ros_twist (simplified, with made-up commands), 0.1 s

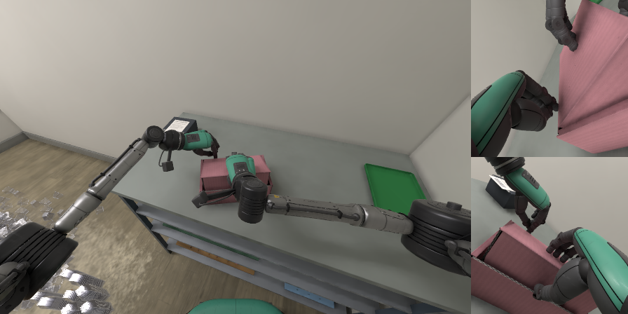R 463 11 109, 41 7 -91, 90 14 42, 57, tips 15 12 124, 21 83 125, 4 84 125, -13 81 121, -28 81 109. L 582 87 83, 31 -31 -90, -23 90 -38, 0, tips 15 -55 117, 23 -51 126, 4 -47 123, -12 -51 122, -28 -54 109. Base. Head 0 40. Camera 117 0 533, 71 0 -70, 1 -100 0

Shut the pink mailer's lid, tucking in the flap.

right_twist: {linear: {x: -0.024, y: -0.001, z: -0.011}, angular: {x: -0.06, y: 0.38, z: 0.06}}
right_gripper: {position: 0.058}
right_thumb: {thumb_x: 0.000, thumb_y: 0.000, thumb_z: 0.000}
right_index: {index_x: 0.000, index_y: 0.014, index_z: 0.000}
right_middle: {middle_x: 0.000, middle_y: 0.015, middle_z: 0.001}
right_ring: {ring_x: 0.000, ring_y: 0.017, ring_z: 0.000}
right_little: {little_x: 0.000, little_y: 0.017, little_z: 0.000}
left_twist: {linear: {x: -0.010, y: 0.135, z: 0.121}, angular: {x: -0.17, y: 0.36, z: 0.50}}
left_gripper: {position: 0.016}
left_thumb: {thumb_x: -0.005, thumb_y: 0.048, thumb_z: -0.003}
left_index: {index_x: 0.005, index_y: -0.037, index_z: 0.005}
left_middle: {middle_x: 0.000, middle_y: -0.028, middle_z: 0.002}
left_ring: {ring_x: 0.004, ring_y: -0.022, ring_z: 0.000}
left_little: {little_x: 0.000, little_y: -0.032, little_z: -0.004}
cmd_vel: {linear: {x: 0.000, y: 0.000}, angular: {z: 0.00}}
head: {pan: 0.00, tilt: 0.00}
